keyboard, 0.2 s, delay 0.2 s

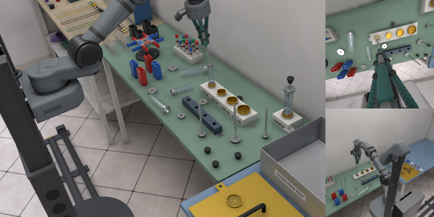R 80 788 1469, 12 99 5, 84 -8 -53, 6. Base. Camera 1069, -8 60 79, 99 13 0

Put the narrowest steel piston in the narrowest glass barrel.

> d2 f13 w2 j1 x6
